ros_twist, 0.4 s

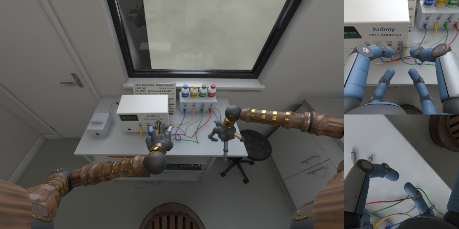R 563 -310 930, 0 -1 -100, 1 100 -1, 23, tips 0 -21 163, 146 0 157, 0 21 163, -146 0 158. L 525 64 1085, 82 -1 -57, 40 -71 58, 56, tips 0 38 179, 38 0 179, 0 -38 179, -38 0 179. Base. Head 0 50. Camera 105 7 1747, 64 0 -77, 0 -100 0

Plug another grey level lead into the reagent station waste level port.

right_twist: {linear: {x: 0.010, y: -0.013, z: -0.011}, angular: {x: 0.01, y: 0.01, z: 0.00}}
right_gripper: {position: 0.023}
right_thumb: {thumb_x: 0.000, thumb_y: 0.000, thumb_z: 0.000}
right_index: {index_x: 0.000, index_y: 0.000, index_z: 0.000}
right_middle: {middle_x: 0.000, middle_y: 0.000, middle_z: 0.000}
right_ring: {ring_x: 0.000, ring_y: 0.000, ring_z: 0.000}
left_twist: {linear: {x: 0.012, y: -0.016, z: -0.005}, angular: {x: 0.01, y: 0.01, z: 0.00}}
left_gripper: {position: 0.057}
left_thumb: {thumb_x: 0.000, thumb_y: 0.000, thumb_z: 0.000}
left_index: {index_x: 0.000, index_y: 0.000, index_z: 0.000}
left_middle: {middle_x: 0.000, middle_y: 0.000, middle_z: 0.000}
left_ring: {ring_x: 0.000, ring_y: 0.000, ring_z: 0.000}
cmd_vel: {linear: {x: 0.145, y: -0.157}, angular: {z: -0.005}}
head: {pan: 0.00, tilt: 0.00}
